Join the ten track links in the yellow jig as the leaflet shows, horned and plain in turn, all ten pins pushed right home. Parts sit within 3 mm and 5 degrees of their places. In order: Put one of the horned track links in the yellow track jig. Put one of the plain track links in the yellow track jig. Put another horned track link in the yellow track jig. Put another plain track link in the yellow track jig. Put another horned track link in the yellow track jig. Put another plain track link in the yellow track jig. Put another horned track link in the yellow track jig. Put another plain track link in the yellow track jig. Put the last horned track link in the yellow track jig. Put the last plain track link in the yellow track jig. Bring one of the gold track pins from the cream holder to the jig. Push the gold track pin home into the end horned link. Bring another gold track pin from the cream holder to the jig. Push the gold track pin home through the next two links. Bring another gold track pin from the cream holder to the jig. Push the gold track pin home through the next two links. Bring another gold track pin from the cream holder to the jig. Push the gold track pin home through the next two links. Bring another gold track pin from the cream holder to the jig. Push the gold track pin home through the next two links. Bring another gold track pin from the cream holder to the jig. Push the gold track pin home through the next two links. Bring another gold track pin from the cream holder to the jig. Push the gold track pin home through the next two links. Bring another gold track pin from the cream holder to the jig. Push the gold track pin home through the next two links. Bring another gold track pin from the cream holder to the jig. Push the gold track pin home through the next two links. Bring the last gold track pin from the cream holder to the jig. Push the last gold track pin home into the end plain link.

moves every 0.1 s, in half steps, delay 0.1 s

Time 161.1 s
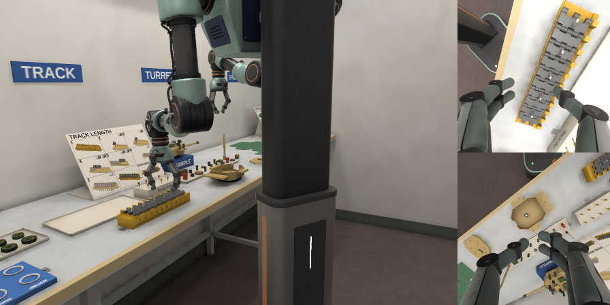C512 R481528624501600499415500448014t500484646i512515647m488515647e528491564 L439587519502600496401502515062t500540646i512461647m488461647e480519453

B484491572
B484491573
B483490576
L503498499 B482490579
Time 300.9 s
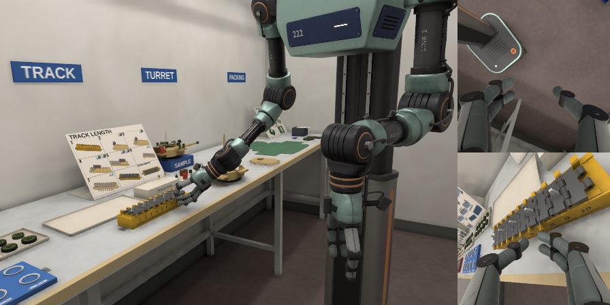C512 R451600529420560497547565560014t500484645i512514646m488515646e547511563 L556587395504600502495502400062t500540646i512461647m488461647e616519442

R482498511
hold
Ri500503502
hold
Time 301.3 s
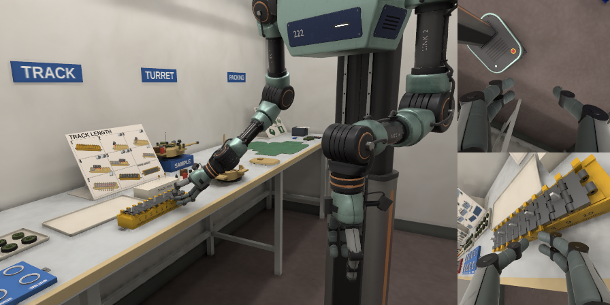C512 R450600529420560497547565560014t500484645i512514646m488515646e546511563 L556587395503600502495502400062t500540646i512461647m488461647e616519442

Ri500503502
hold
R492498507i500504502
R505494499
R516480493499500502500
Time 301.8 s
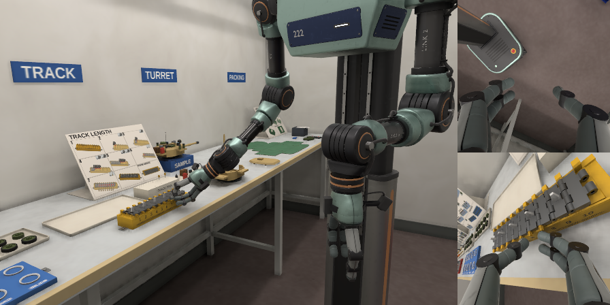C512 R451599529420560498547565560015t500484645i512516647m488515646e547511563 L556587395503600502495502400062t500540646i512461647m488461647e616519442

R513446498493508500500
R505416512484518500500i500499499
R494422531467536497500i500498499
R486446545451552497500i500497499
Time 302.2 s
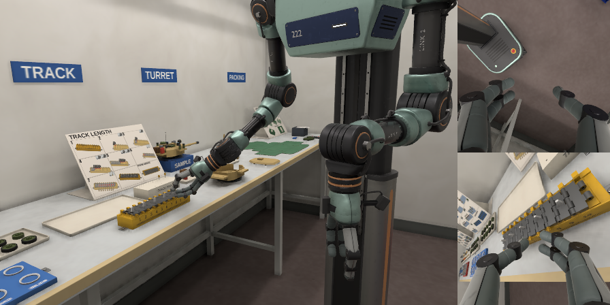C512 R452588531420560500552569550015t500484645i512517648m488515646e550506571 L555587395504600502495502400062t500540646i512461647m488461647e616519442

R477472552445562499500
R476490553444562500500
R476496553445564503500
R481496554447564504500
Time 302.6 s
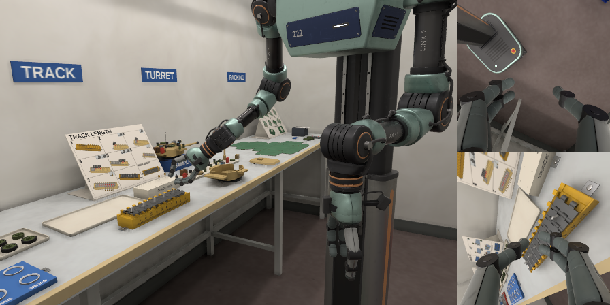C512 R447583542423563510563578494014t500484645i512515647m488515646e544502578 L556587395504600502495502400062t500540646i512461647m488461647e616519442

R482494552447564509500
R481496554447564509500
R479496553447564511500
R478496554448566514500
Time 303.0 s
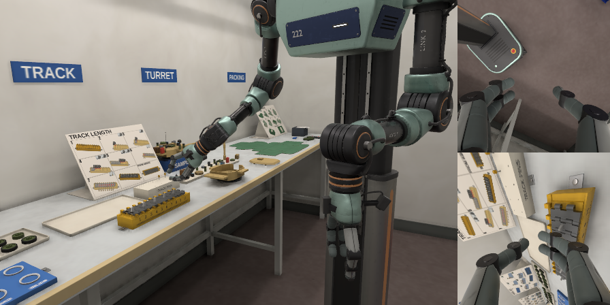C512 R443582553426565520543567440014t500484645i512515647m488515646e537499582 L556587395504600502495502400062t500540646i512461647m488461647e616519442

R478496554449566517500
R479496553449566517500
R479494553451566518500
R479494553451568520500
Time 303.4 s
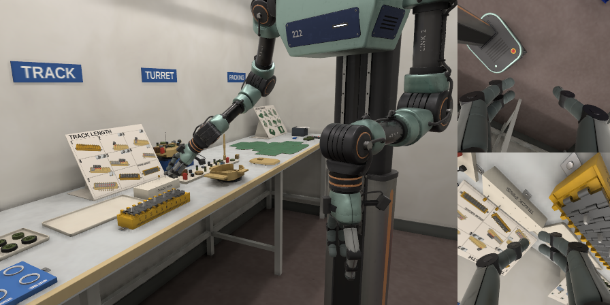C512 R438582566431566531493537407014t500484645i512515647m488515646e530496585 L556587395504600502495502400062t500540646i512461647m488461647e616519442

R479496553454566524500
R481496554455566527500
R479496553456566528500
R479496553456566528500
